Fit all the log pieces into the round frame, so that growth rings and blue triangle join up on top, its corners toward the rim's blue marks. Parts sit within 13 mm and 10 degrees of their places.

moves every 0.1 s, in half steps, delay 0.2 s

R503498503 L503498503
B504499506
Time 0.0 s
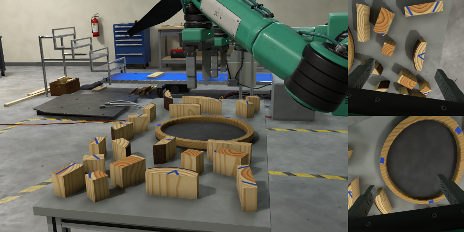C516 R538562588501600500465501406110e577537666 L512547478499600500465500406110e561533410

B512497518
R500500500 L500498500 B519495529
B519495528
B511497517
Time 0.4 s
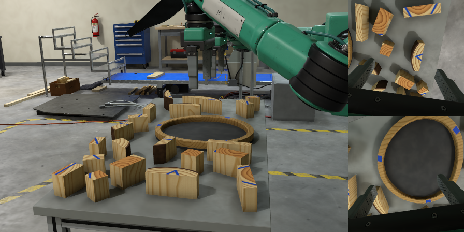C516 R535561586501600500469501405110e573537666 L513547475499600500468500405110e563533409

hold
hold
hold
hold
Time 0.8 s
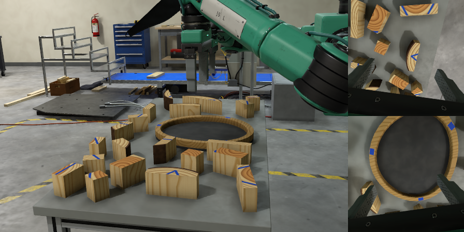C516 R529562583501600500473501404110e562537664 L512547471499600500472500404110e566533407

hold
hold
hold
hold
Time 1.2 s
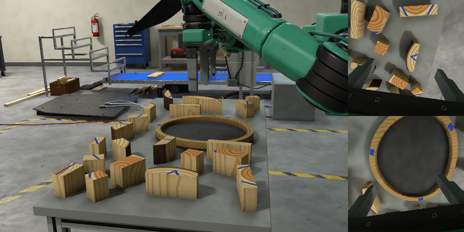C516 R529562583501600500473501404110e562537664 L511547471499600500472500404110e566533407

hold
hold
R501508527500504500460e516484528 L480510518500512500460
R503518557500508500460e536464558 L458522535500524500460
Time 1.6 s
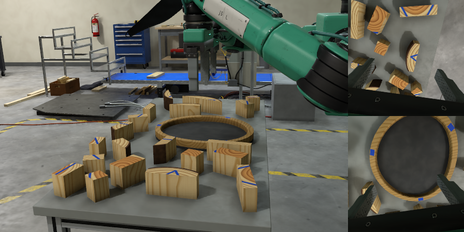C516 R529562583501600500473501404110e562537664 L512547471499600500472500404110e566533407

R502528589499512502460e556444580 L433536556500538500460
R501536607499514502478e567464586 L419544568500546500464
R501538615499516502500e569500583 L408548572500550500500
R503540616500516500500e567522573 L408550572500552503500
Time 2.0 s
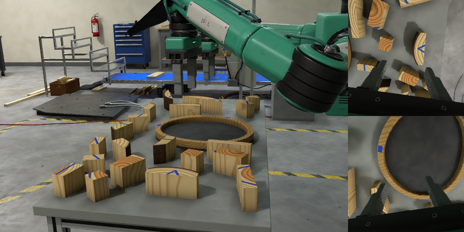C516 R529567596501600500466501406065e569531674 L501553479500600500454500411058e558533412

R503540616500518500500 L408550572500552503500
R504540615500518500500 L409550570500550503500
R504540615500516500500 L406548570502550501500
R503540616500516500500 L405550572500552503500e432510589
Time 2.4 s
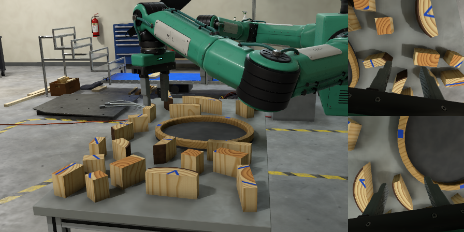C516 R529575619500600500455500411065e584532691 L482564494500600500425500434051e542537425

R501540615502516501500 L406550573500552503500
R503538613502516501500 L408548572500552503500
R502536605502516501500 L406550570500552503500
R502532595500514500500e546506522 L407548569500550503500
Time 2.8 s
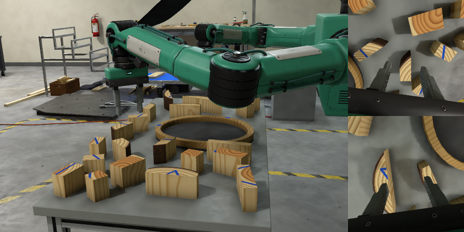C516 R529584643500600500445500416065e600538701 L462574509501600500406501466051e529539443

R502526574500510500500 L414544564500546503500
R502516551502508501500 L423538556500542503500
R504508527 L439532543500534503500
L457520530500524503500
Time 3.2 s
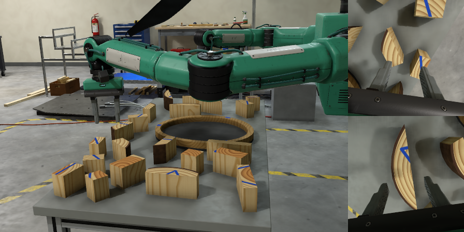C516 R530591661500600499438500422065e611539707 L443585524501600500400501500051e519541466

L479508513500512503500
L493500502500504503500
hold
hold
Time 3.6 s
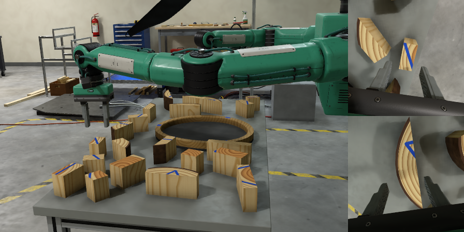C516 R530591664500600500437500423065e613540708 L436589530501600500401501515051e516541481

hold
hold
L504496498
R501496498
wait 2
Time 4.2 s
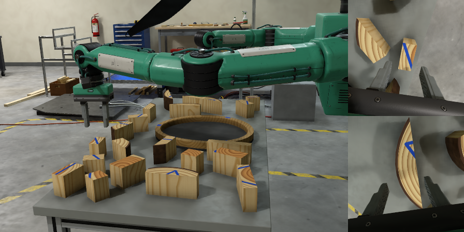C516 R530591663500600500437500423065e613540707 L436589530500600500401500515051e516541481

hold
R504516495
R505534491
R504546493
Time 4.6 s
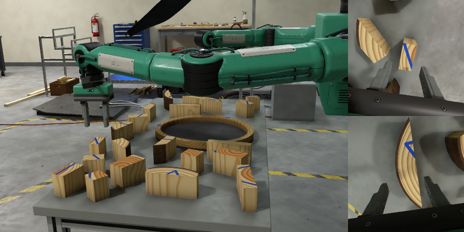C516 R530591663500600500437500423065e612540707 L436589529500600500401500515051e516541481

R503548497
R503542500
R504534498
R501524498500500500500
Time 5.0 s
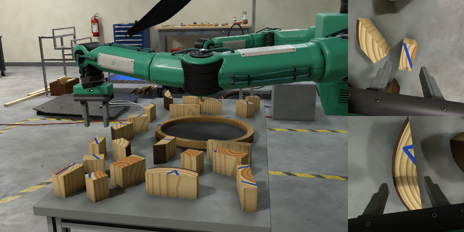C516 R530601662500600500437500423065e612543707 L436589529500600500401500515051e516541481

R501516498
hold
R501500498
hold
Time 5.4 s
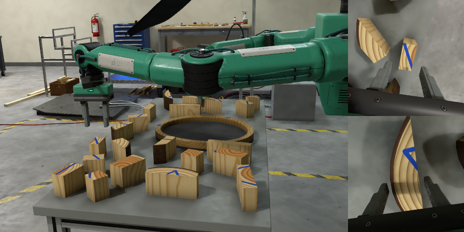C516 R530606662500600500437500423065e612546707 L436589529500600500401500515051e516541481

hold
R503498500500500500460
R503498500500500500460
R501498498500500500460
R501498498500500500490
R501488498500500500490
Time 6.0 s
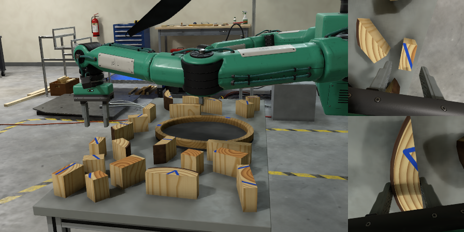C516 R530606662500600500437500423045e612546707 L436589529500600500401500515051e516541481

R501468498500500500490
R501438496500496500500
R503410487500490500500
R502404460500484500500
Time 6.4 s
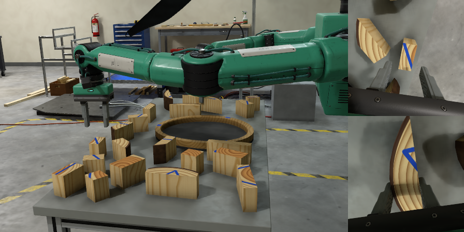C516 R530604662500600500437500423044e612545707 L436589529500600500401500515051e516541481

R501418423500478500500e454468480
R499448393500474500500e436478471 Le498500512
R499474375500472500500e425486462
R500492371500472500500e420500452 Le498496509
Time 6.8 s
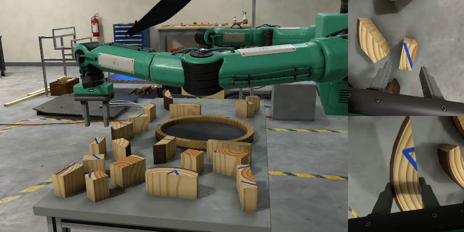C516 R530587655500600500445500416044e608539706 L436588529500600500401500515051e516541481

R500496368500472500500e417500447
R501496376499474502500
R503500386500478500500
R501496405500482500500
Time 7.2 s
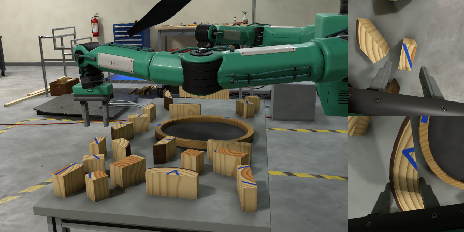C516 R529583629500600500463500407044e592537697 L435588529500600500401500515051e516540481

R501498429500484500500
R501498457499490502500
R502498481
hold
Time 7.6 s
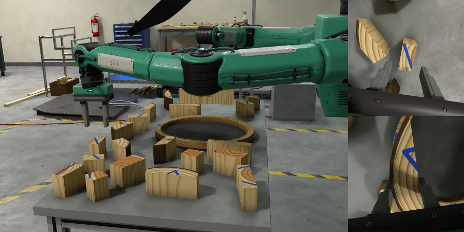C516 R529584608500600501477501403044e579537686 L436589529500600500401500515051e516541481

hold
R502496501
hold
hold
hold
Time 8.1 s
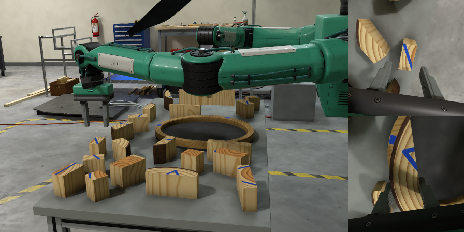C516 R529584606500600500479500402044e578537685 L436589529500600500401500515051e516541481

R503496503
hold
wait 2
R504510498500498500500 L501512498499502502500
R504524498501498498500 L498528499496504502500
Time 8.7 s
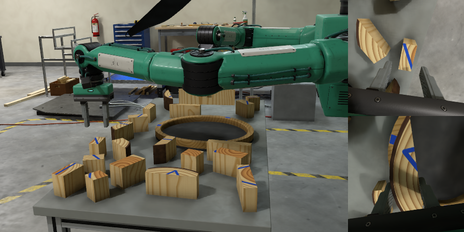C516 R529583606500600500479500402044e578537685 L436589529500600500401500515051e516541481

R504546498 L500542497
R503558500 L501544498
R504564501 L504542498
R502554501 L503534500
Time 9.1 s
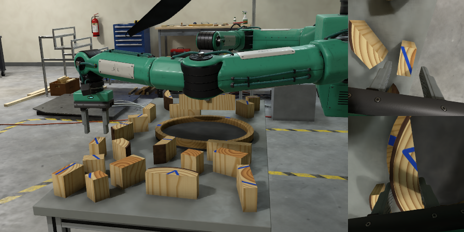C516 R529590606501600501479501402044e578539685 L435595529500600498401500517051e516543482

R503540503 L503522500
R503526505 L503514500
R505516507 L503506500
R505510507
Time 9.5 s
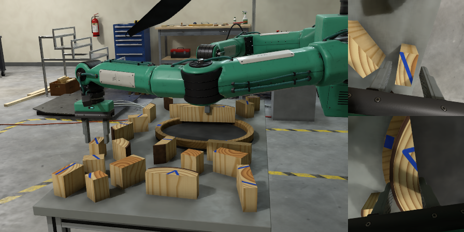C516 R530601606501600501479501402044e579546685 L435602529500600498401500517051e516547482

R503506505
R503506503
R503506503
hold
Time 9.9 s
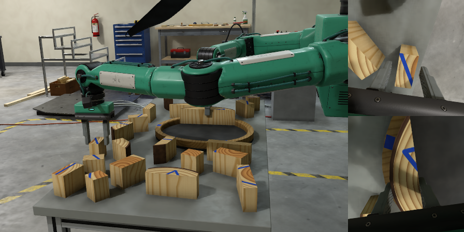C516 R530603607500600500479500402044e580547686 L435603529499600498401500517051e516548482

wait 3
L505496504
hold
hold
L503498500
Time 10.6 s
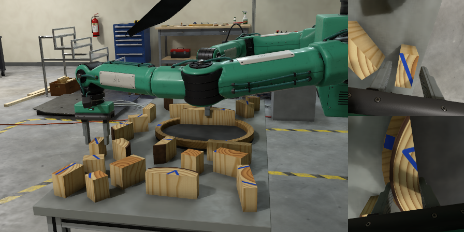C516 R530604607500600500479500402044e580548686 L435603529499600498401500517051e516548482

hold
R502498501500500500500
hold
hold
hold
R503498500500500500500
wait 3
R503498500500500500516 L503496500500500500460
L503496500500500500460
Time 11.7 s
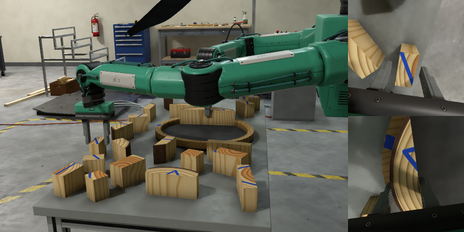C516 R530604607500600500479500402044e580548686 L435603529499600498401500517051e516548482

L503498500500500500460
L503498500500500500470
hold
R502488501 L503486500
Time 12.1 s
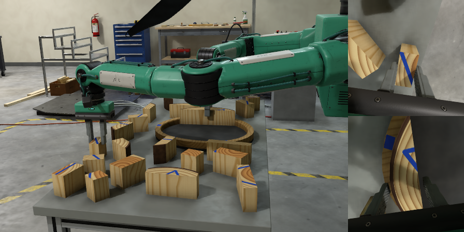C516 R530604607500600500479500402060e580548686 L435603529500600498401500517029e516548482

R503470503 L503468500
R497450513501504498500 L507436504500492500500
R490434528500514500500 L515408507500482497500
R472442557500528500500 L538404523499470494500
R456468588500540500500 L568424546501460493500
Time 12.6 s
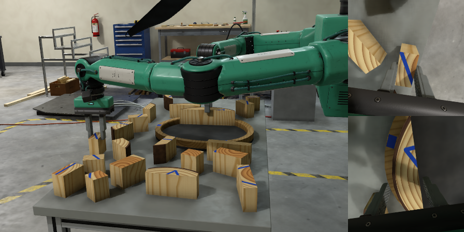C516 R529599608501600500478500402060e580545686 L435597529500600498401500515029e516545482

R444490609500548500500 L592452565500454490500e503496487
R442498615500552500500 L602478574502452488500e503508490
R439500615502554501500 L610494577503452490500e501518493
R440500614502552501500 L610500577503452490500e503526497
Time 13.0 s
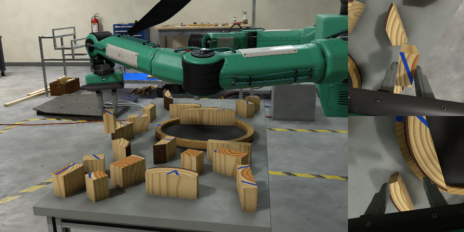C516 R521591624501600500454500411060e585541691 L447581537504600499401504488029e516541478

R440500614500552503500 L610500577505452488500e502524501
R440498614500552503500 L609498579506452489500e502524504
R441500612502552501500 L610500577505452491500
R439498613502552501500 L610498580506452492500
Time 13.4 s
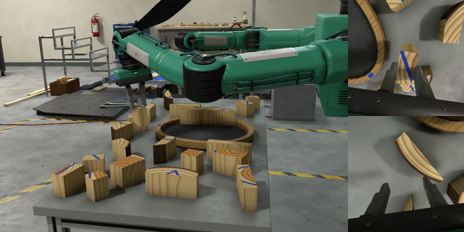C516 R508591648501600499424500435060e589541694 L469580553510599504411511456029e517544476

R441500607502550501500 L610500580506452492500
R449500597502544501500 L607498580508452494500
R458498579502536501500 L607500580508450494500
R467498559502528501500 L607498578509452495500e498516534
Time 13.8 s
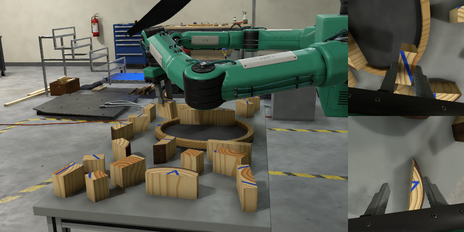C516 R495592672501600499405501467060e587540692 L491580569512599512432516429029e517549478

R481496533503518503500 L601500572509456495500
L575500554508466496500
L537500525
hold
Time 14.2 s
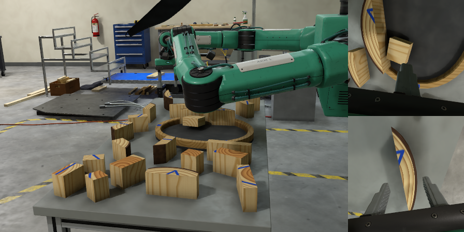C516 R488592685501600499401501488060e582540688 L512580585509597521460523411000e516553484

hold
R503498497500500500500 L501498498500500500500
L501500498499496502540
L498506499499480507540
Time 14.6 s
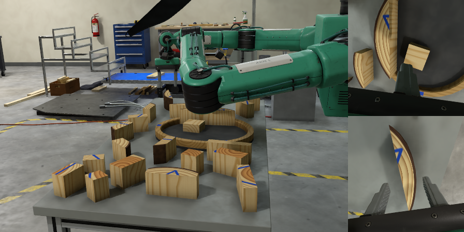C516 R488592685500600500401500489060e582540688 L517580588508597524467525409000e516554486

L494514501496460515540
L490524500491436521540
L490530500487420525540
L488532498483412524521
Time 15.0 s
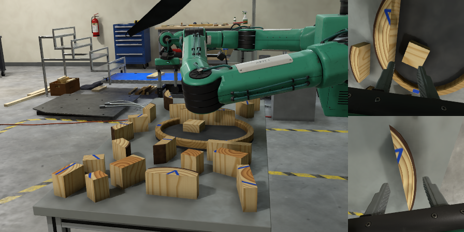C516 R488592685500600500401500489060e582540689 L516581588500597523479522405048e516553486

L493532496478410523500e495476566
L494530495475410521500e493432575
L496528492473412517500e497408580
L498526490473418511500
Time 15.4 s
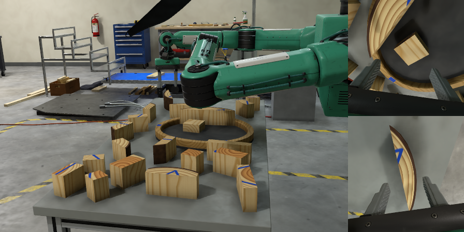C516 R488592685500600500401500489060e582540689 L514588588475597503536512407090e516551496

Re492502494 L502522491475426508500e511428579
L504520493481442505500e512430564
L499506494487458503500e512446546
R503496497 L504506495494478498500
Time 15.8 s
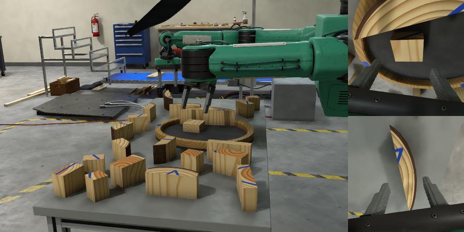C516 R488592686500600500401500489060e582540689 L513595587475592469581502441090e516536513

L503500497498492499500
hold
hold
hold
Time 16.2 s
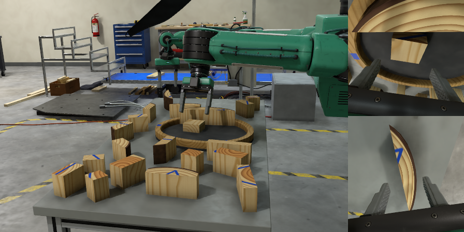C516 R488592686500600500401500489060e582540688 L513596587481589458591500459090e518529518

hold
L500500497
L499500494
hold
hold
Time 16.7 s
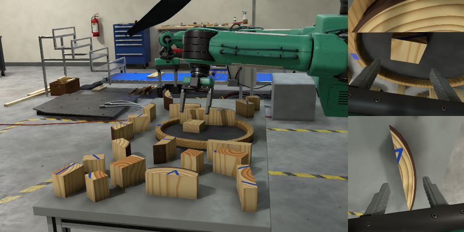C516 R488592686500600500401500489060e582540688 L513596587481589459591500458090e518529518

hold
L502508501502500501500
L500520503504500501500
L500534503
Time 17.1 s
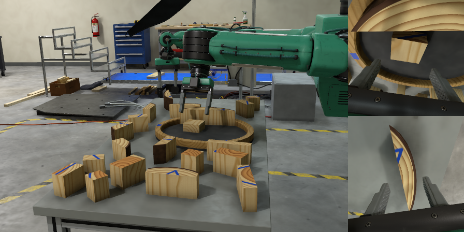C516 R488592686500600500401500489060e582540688 L513596587481589459591500458090e518529518

L501542498
L503542497e501524508
L501534498e498516509
L501526498
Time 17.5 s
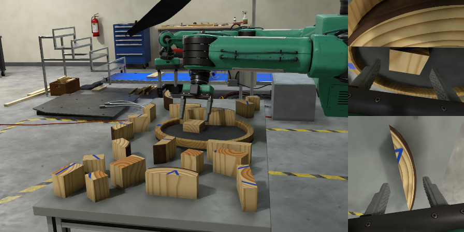C516 R488592686500600500401500489060e582540688 L513604587481590460591501458090e518533518

L503518497
L503510497
hold
L501498498
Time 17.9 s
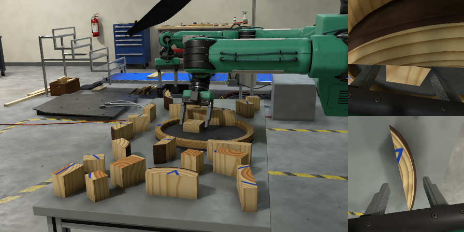C516 R488592686500600500401500489060e582540688 L513609587481590460591501458090e518536519

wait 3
L500498497500500500460
L500498497500500500460
L501498498500500500460
L503498497500500500460
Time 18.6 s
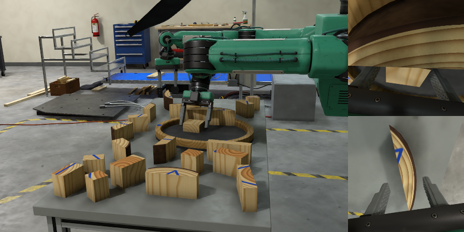C516 R488592686500600500401500489060e582540688 L513610587481590460591501458082e518536519

L503498497500500500490
L501498498500500500490
L501494498503500500490
L501484498506500499500
L503472497514498496500
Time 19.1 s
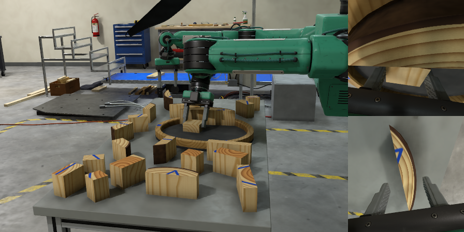C516 R488592686500600500401500489060e582540688 L513610587481590460591501458063e518536519

L504466498524498493500
L506464499539496488500
L509468502554494482500
L512478505566492476500e493536376
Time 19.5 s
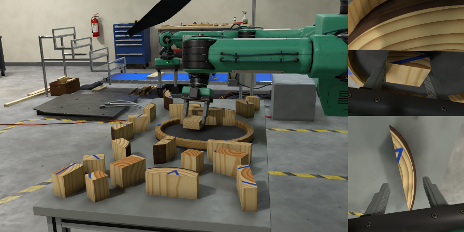C516 R488592686500600500401500489060e582540688 L513605588484594469591502459063e516535513

L516488508576492474500e503558368
L521494512581490474500e516582361
L525498513585490472500e531602365
L526496516584490473500e543602378
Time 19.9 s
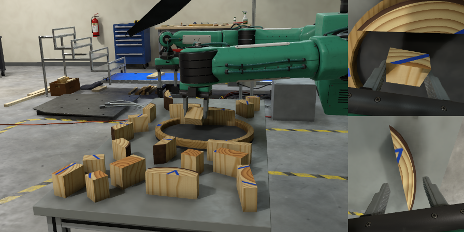C516 R488591685500600500401500489060e582539688 L515600589499599511594505465063e515541490

L529500516580492475500
L529502516570492477500
L524504515561494480500
L518506512545494486500
